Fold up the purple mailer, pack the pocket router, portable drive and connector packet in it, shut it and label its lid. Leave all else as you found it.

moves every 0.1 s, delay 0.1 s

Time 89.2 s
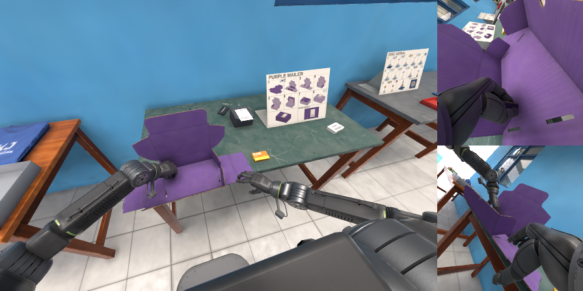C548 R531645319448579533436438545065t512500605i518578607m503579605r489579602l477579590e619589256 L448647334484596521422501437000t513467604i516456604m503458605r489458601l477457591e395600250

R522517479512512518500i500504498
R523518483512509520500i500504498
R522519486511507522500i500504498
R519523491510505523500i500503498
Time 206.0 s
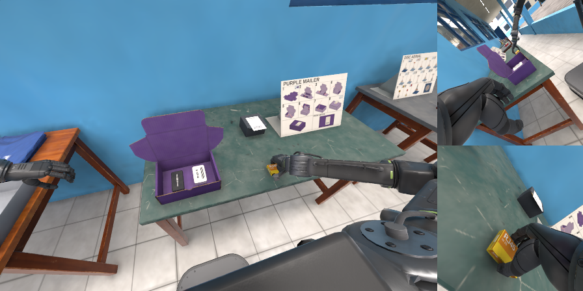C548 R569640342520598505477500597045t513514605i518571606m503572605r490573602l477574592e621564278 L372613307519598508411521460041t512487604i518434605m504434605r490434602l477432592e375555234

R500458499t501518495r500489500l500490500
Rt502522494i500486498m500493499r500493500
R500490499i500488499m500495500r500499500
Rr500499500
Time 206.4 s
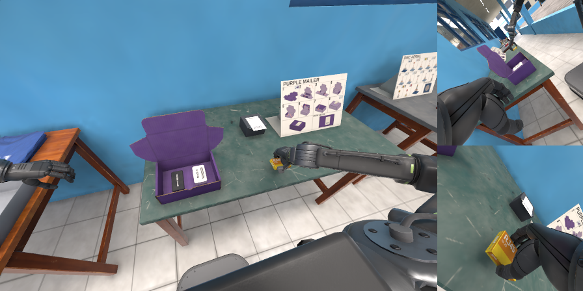C548 R569632342521598505477500597044t514512605i518569605m503569605r489569602l477566591e623559275 L372613307519598508411521460041t512487604i518434605m504434605r490434602l477432592e375555234

hold
hold
R488492499500494500500t500521495i499486498
R476486498500487500500
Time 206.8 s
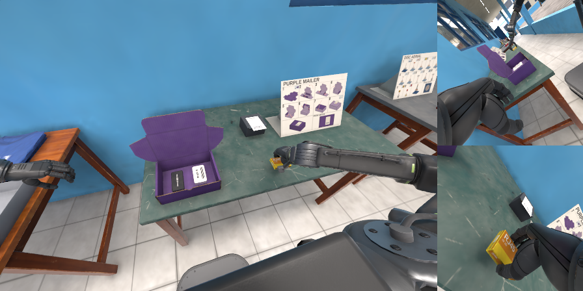C548 R568631342520598505474500597044t514513604i517570605m503570605r489570602l477566591e623559275 L372613307519598508411521460041t512487604i518434605m504434605r490434602l477432592e375555234

R464484498500480500500
R459487497500477501500
R457490497500476501500
R456491496500475501500
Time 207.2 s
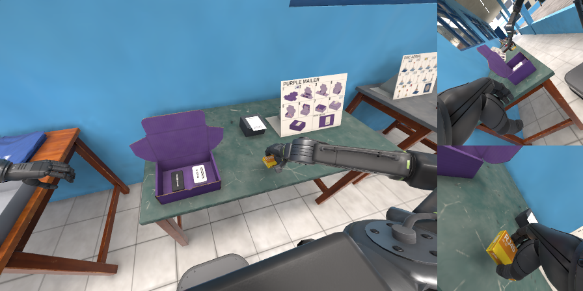C548 R555627341518598510451500587044t514513604i517570605m503570605r489570602l477566591e621562279 L372613307519598508411521460041t512487604i518434605m504434605r490434602l477432592e375555234

R456491496500475500500e489509520
R455491495500475500500t499521496m500493499e488510521
R455491495501476501500
R455491494500476501500
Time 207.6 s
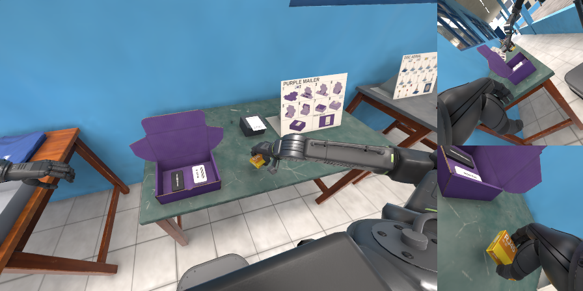C548 R540624340515598515429500570044t513513604i517569605m503570605r489570602l477566591e618565285 L372612307519598508411521460041t512487604i518434605m504434605r490434602l477432592e375555234

R456491494500476501500
R456491494500475500500
R455491494500475500500
R455491494500475501500
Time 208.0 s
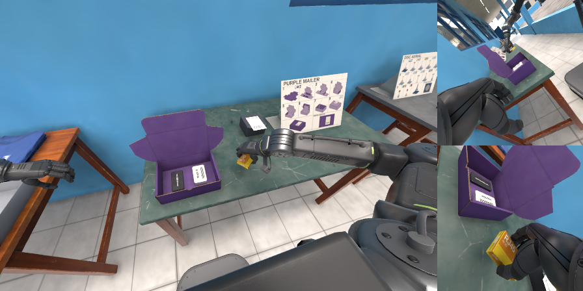C548 R525621339511598518412501548044t512513604i517569605m503570605r489570602l477566591e612568292 L372612307519598508411521460041t512487604i518434605m504434605r490434602l477432592e375555234

R454491493500476501500
R454492493500476501500
R453493494500476501500
R453495495500475500500e467504529
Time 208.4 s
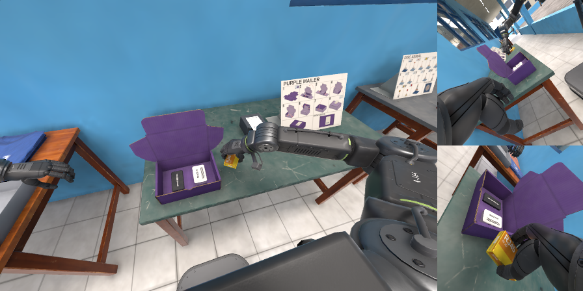C548 R512619337506598520404500527044t512513605i517569605m503570605r489570602l477566591e603572301 L372612307519598508411521460041t512487604i518434605m504434605r490434602l477432592e375555234

R453497495501475500500
R453498496501475501500
R452500496500476501500
R452503497500476501500
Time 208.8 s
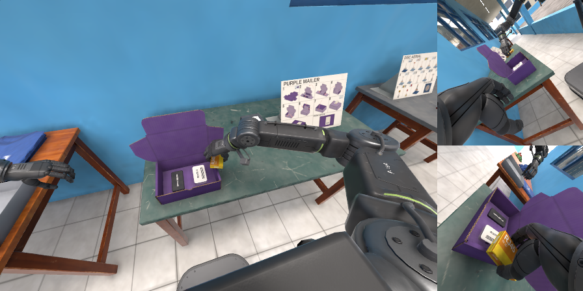C548 R497619336500598521400500499044t512513605i517569605m503570605r489570602l477566591e592573310 L372613307519598508411521460041t512487604i518434605m504434605r490434602l477432592e375555234

R453509497500477500500
R457517498500479500500
R470528498500485500500
R484537499
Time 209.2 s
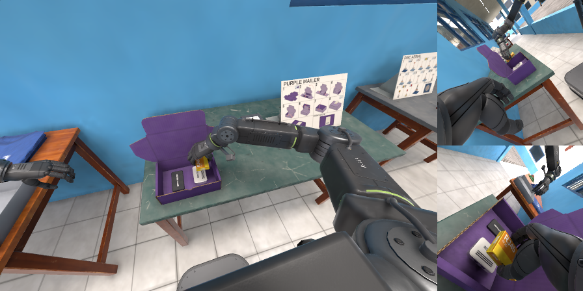C548 R482624335496598520403501475044t512513605i517569605m503570605r489570602l477566591e578577315 L372613307519598508411521460041t512487604i518434605m504434605r490434602l477432592e375555234

R496542499501497501500
R501542499
R502535499
R501526499
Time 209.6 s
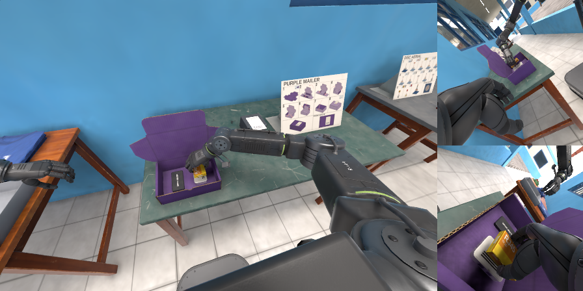C548 R481638336495598520404500473044t512513605i517569605m503570605r489570602l477566591e575584314 L372613307519598508411521460041t512487604i518434605m504434605r490434602l477432592e375555234

R501516499
Rt500517497i500490499m501495498r501498499
Rt500506500i500497500m500498500r500499500
Rt500499500i500501500m500501500r500501500
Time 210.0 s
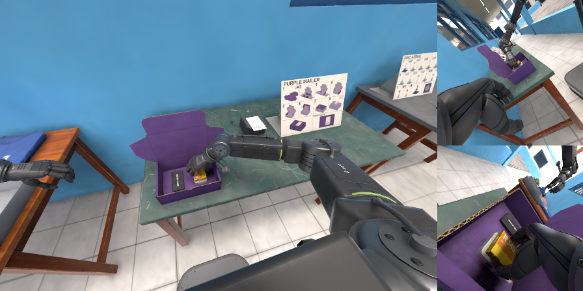C548 R481641335495598520404500473045t512512605i517569605m503570605r490570602l477566591e575586313 L372613307519598508411521460041t512487604i518434605m504434605r490434602l477432592e375555234

Rt500499500i500502500m500502501r500502501l500502500
Rt500499500i500502500m500502500r500502500l500503500
Rt500498500i500502500m500503500r500503500l500504500
Rt500493500i500505500m500505500r500505500l500507500
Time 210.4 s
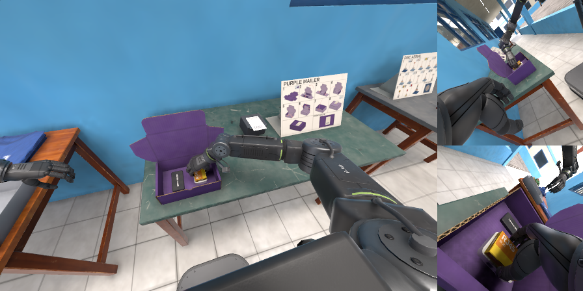C548 R481641335495598520404500473050t512510605i517572605m503572605r489573602l477568591e575586313 L372613307519598508411521460041t512487604i518434605m504434605r490434602l477432592e375555234

Rt500491500i500507500m500506500r500506500l500510499
Rt500493500i500504500m500504500r500504500
Rm500501500r500501500
hold
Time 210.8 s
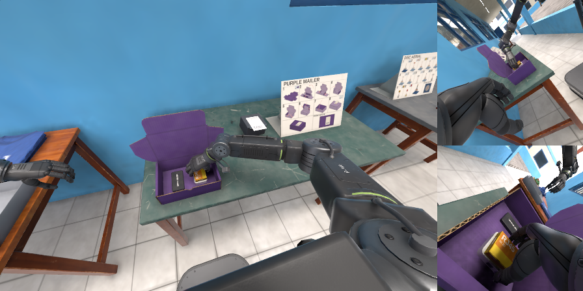C548 R481641335495598520404500473063t512501605i517577605m503577605r489577602l477578590e575586313 L372613307519598508411521460041t512487604i518434605m504434605r490434602l477432592e375555234

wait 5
R502492499 L513490503503495497500i500499501m500499500r500499500l500499500
R502484499 L525481507507490493500
R501473499e502487505 L536475509510486489500t501501500i500499500
R501467499e502484506 L540475509511484487500
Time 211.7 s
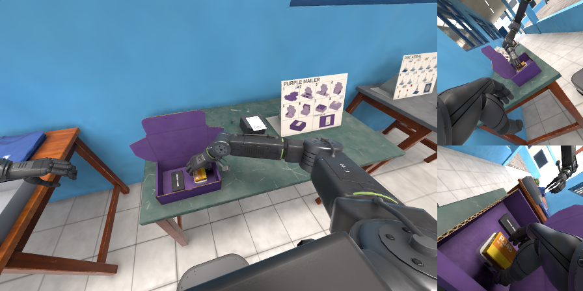C548 R481637335495598520404500473063t512501605i517577605m503577605r489577602l477578590e576584314 L378609309524596515416528454042t512487604i518433606m504434605r490433602l477431592e374555228

R501463500e502481507 L542476510511483486500
R504463499499500500500t500502500i501498500m500497500r500498500l500499501 L543477510511483486500
R519471497497502502500t500507500i501492500m500492500r500492500l500493501 L544476510511482485500
R537481494495503505500t500511500i500488500m500488500r500488500l500489501 L544475509511482484500
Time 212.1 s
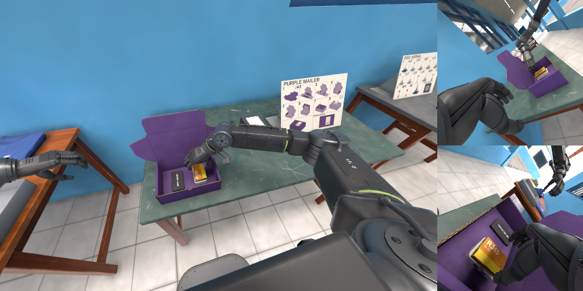C548 R484625335494598519404499474055t512505605i518573605m503572606r489573602l477573592e578578315 L393600314534588534433548443043t513488604i518433605m504433605r490433602l477431592e374555218

R553492492493505507500t500511500i500488500m500488500r500488500l500488500 L545473508510482484500
R557497491492505507500t500510500i500495500m500495500r500495500 L547471508509483484500
R543500493494504505500t500503500i500495500m500495500r500495500l500499499 L548469508507483484500
R524501496t500503500l500499500 L549468508505483483500
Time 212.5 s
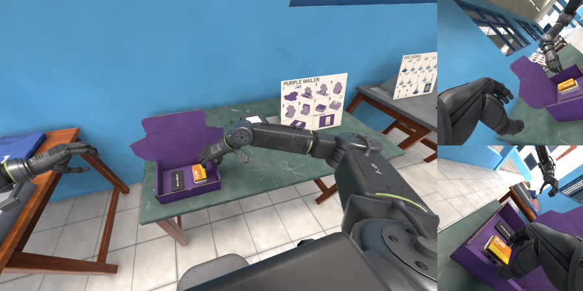C548 R499624333488598513403490479036t512514605i518563605m503563606r489564602l477565592e593577307 L407591318540578549454563437043t513488604i518433605m504433605r490433602l477431592e373556211

Rt500499500i500499500m500499500 L550466510503482483500
Rt501507499i500496499m500498499 L552464513501482483500
Rt500502500i500499500m500499500 L555464517498482484500
Rt501506499i500497500m500498500e500500500 L557465520496482485500e499498533
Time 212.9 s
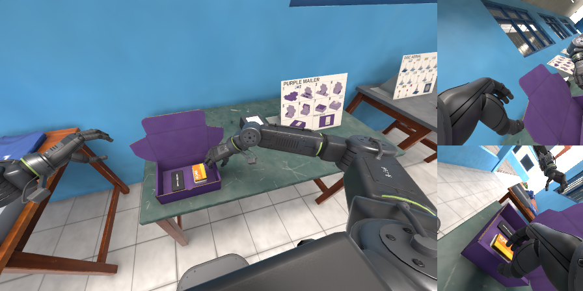C548 R500624333487599512403490479030t513518604i518560605m503561605r489562602l477564592e596576306 L424580323543570557480569431043t513488604i518433605m504433605r490433602l477431592e373556212

Rt500499500i500501500m501500500 L558467526492482487500e499496549
Rm501500500 L557471530489482489500e505494564
Ri500501500m500501500e500500500 L556477535486483491500e510487576
Rt500499500 L554482538484483493500e518480582
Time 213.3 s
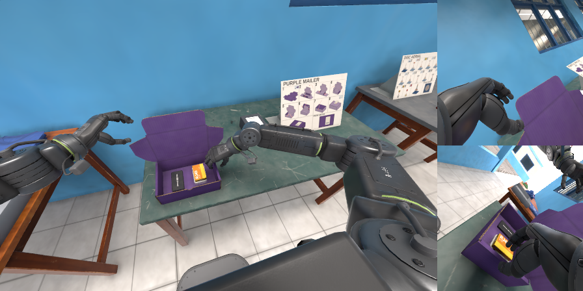C548 R500625333487599512403490479031t513518604i518561605m504561605r489562602l477564592e596577306 L442571333540572557503561421043t513488604i518433605m504433605r490433602l477431592e374554230

R501499499 L550488541484484496500
L544493541485485498500
L531496530489489499500
L518498517
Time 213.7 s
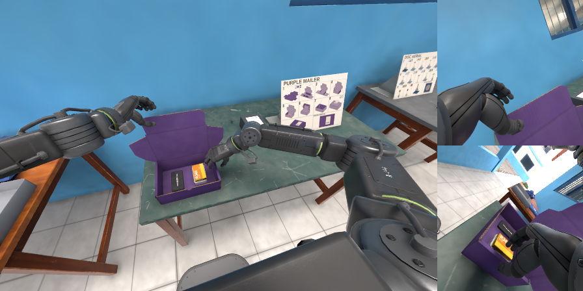C548 R500624332487599512403490479031t513517604i518561605m503561605r489562602l477564592e595576305 L454569344535579550517548414043t513488604i518433605m504433605r490433602l477431592e382547253

hold
hold
hold
hold
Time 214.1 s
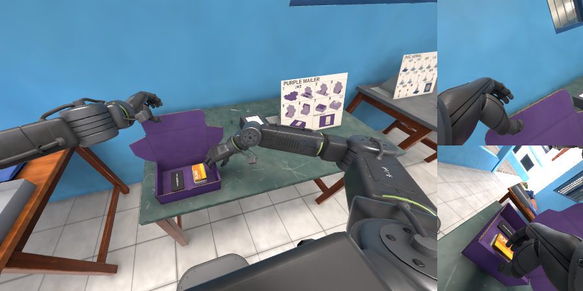C548 R500624332487598512403490479031t513517604i518561605m503561605r489562602l477564592e596576306 L455569346534579550518547414043t513488604i518433605m504433605r490433602l477431592e384546257

hold
hold
L500500500
hold
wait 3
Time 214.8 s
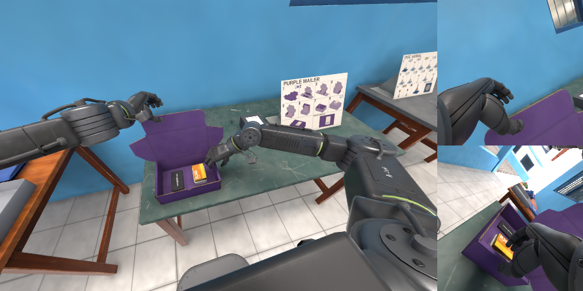C548 R500624332487598512403490479031t513517604i518561605m503561605r489562602l477564592e596576306 L455569346534579550518547414043t513488604i518433605m504433605r490433602l477431592e384546257

R500510499 L500508500t500497500i499501500m500501500r500502500l500502500
R500521498t500502500i500498500m500497500r500497500l500497500 L500517502t500491500i499504500m500503500r500503500l500503500
R500530498500501500500t500505500i500495500m500495500r500494500l500495500 L499525503500501500500t500499500i500501500m500501500
R500531498m500495500l500495500 L499527503t500489498i500506499m500504499
R500523498t500504500i500495500m500495500r500494500l500495500 L499520502t500502500i500501500m500501500
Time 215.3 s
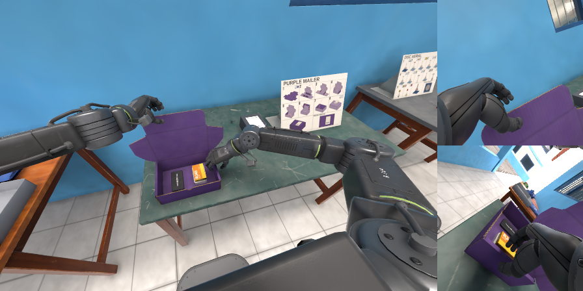C548 R500632332487599512403490480024t513521604i518557605m503557605r489557602l477559592e595579305 L455576347534579550518547413035t513483604i518436605m504435605r490436602l477434592e384550258

Rt500504500i500495500m500495500r500494500l500495500 Lm500501500e501505502
Ri500495500m500495500r500494500l500495500
Rt500504500i500495500m500495500r500494500l500495500 Lt500499500i500502500m500503500r500503500l500503500
R501500499t500504500i500495500m500495500r500498500l500495500 Lt500496500i500505500m500505500r500505500l500505500
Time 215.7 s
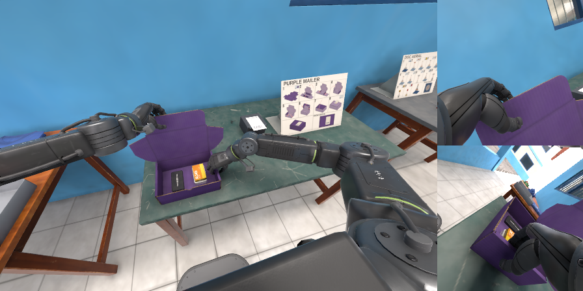C548 R500635332487598512403490480015t513524604i518552605m503552605r489552603l477554592e594581305 L455579347535579550518547413035t513484604i517437605m504437605r490436602l477434592e384552258

Rt500504500i500495500m500495500r500499499l500495500 Lm500505500r500505500l500505500
Rt500504500i500495500m500495500l500495500 Lt500497500i500504500m500505500r500505500l500505500
Ri500495500m500499500l501500500 Lt500497500i500504500m500505500r500505500l500505500
Rt499500500i500494500 Li500504500m500505500r500505500l500505500
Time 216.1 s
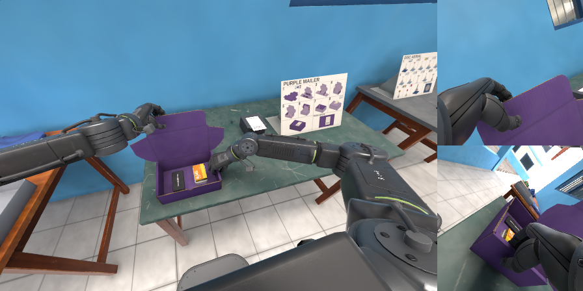C548 R500635332487598512403490480008t513527605i518547606m503548606r489550602l476550592e595581305 L455579347535579550518547413026t513480604i517442605m504442605r490442602l476440592e384552258

Rt501511497i500495498m500496498r500499500l501498499 Lt499497500i500504500m500505500r500505500l500505500
Rt502522492i499489495m500493497r501498499l500498499 Lt499497500i500504500m500505500r500505500l500505500
Rt504530486i498485492m501490496r501497499 Lt500497500i500504500m500505500r500505500l500505500
Rm501491496 Lt500496500i500504500m500505500r500505500l501505500
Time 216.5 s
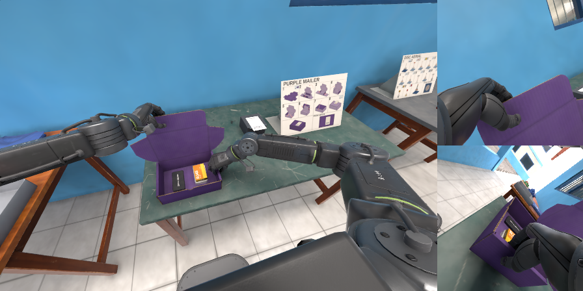C548 R500636332487599512403490480005t513529605i518545606m503547605r490550602l477550592e595581304 L455579347535579550518547413017t512477604i517447605m504449605r490448602l476447592e384552258

Rt504529486i499484493m501490496 Lt500496500i500505500m500505500r500505500l501505500
Rm500490495 Lt500496500i500505500m500505500r500505500l500505500
Ri501484492l501498500 Lt500496500i500505500m500505500r500505500l500505500
Ri498484492 Lt500496500i500505500m500505500r500505500l500504500
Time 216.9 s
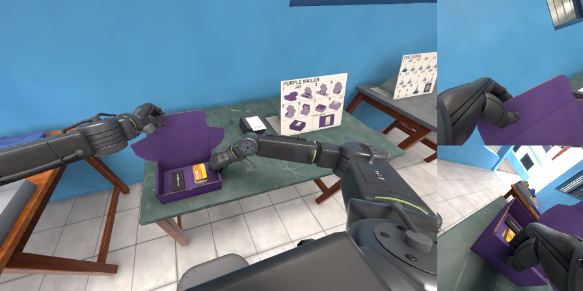C548 R500636332487599512403490480004t513529604i519545606m503547606r490549602l477551592e595581304 L455579347535579550518547413006t513472604i517453605m504455606r490455602l477453592e384552258

Lt500496500i500505500l500503500
Li500502500
Lt501490496i500506497m500502498r500504500l500505500
Lt502479491i499512494m500505497l500504500
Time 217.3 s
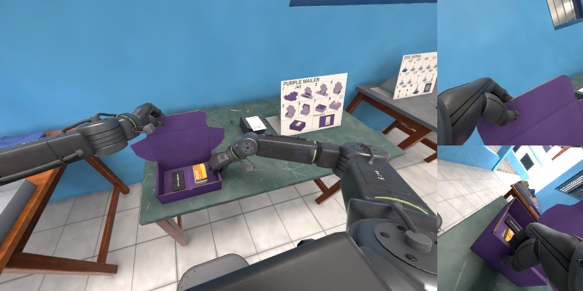C548 R500636332487598512403490480004t513529604i519545605m503547606r490549601l477550592e594581305 L455579347535579550518547413001t513470605i518455606m504459605r490458602l476457592e384552258

Lt503472485i499515492m500507495
Lt503474487
L500499497501500500500i499515493m501507496
L502500489504500501500i500516493m502508496r500502499
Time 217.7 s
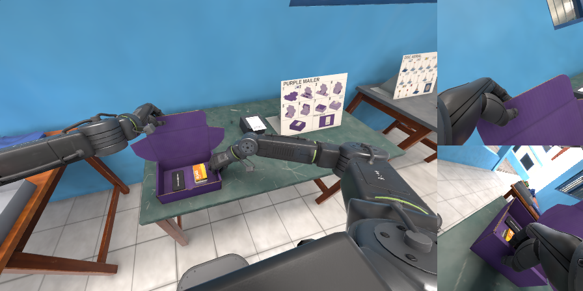C548 R500636332487598512403490480004t513529604i519545605m503547606r490549601l477550592e594581304 L455579347535580550518547413000t513467603i517456605m502459604r489461603l476460592e384552258

L505501480508500502500
L506503476514500503500t501476488m502507496
L506505477519500504500r501505498
L504508481523500504500e498531491
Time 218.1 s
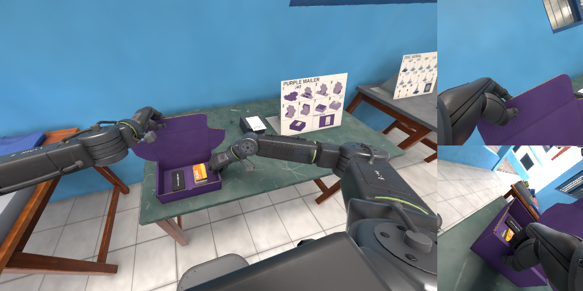C548 R500636332487598512403490480004t513529604i519545605m503547606r490549601l477550592e594581304 L456580342533575557516555418000t514467603i518456605m503459605r489461602l477460592e382557255

L504511485524500505500
L503513488525500505500
L502516490525500505500l501502499
L502519493525500504500
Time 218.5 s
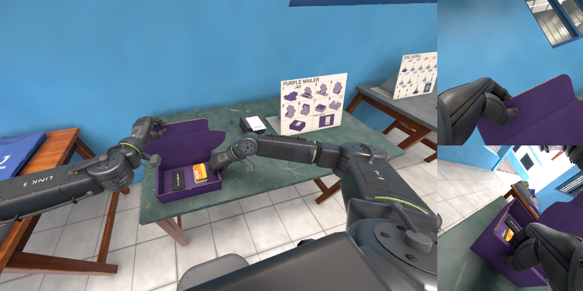C548 R500635332487598512403490480004t513529604i519545605m503547606r490549601l477550592e594581305 L457581339529559575513575436000t515467603i518455605m505459605r489462602l477460592e382567253

L501523496525500504500t502476488i498515493r502503498e507536496
L500526499525500504500
L500528502524500504500
L500529503524500505500
